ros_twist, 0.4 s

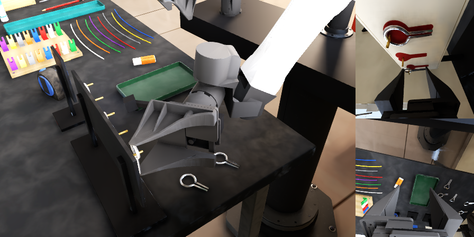R 331 -212 148, 5 -2 -100, -1 100 -2, 75. L 657 104 122, 87 50 7, 4 7 -100, 54. Camera 792 393 453, -44 -62 -65, -79 62 -5

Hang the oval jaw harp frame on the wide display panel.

right_twist: {linear: {x: 0.000, y: 0.000, z: 0.000}, angular: {x: 0.00, y: 0.00, z: 0.00}}
right_gripper: {position: 0.075}
left_twist: {linear: {x: 0.002, y: -0.001, z: -0.011}, angular: {x: 0.02, y: 0.02, z: 0.00}}
left_gripper: {position: 0.043}
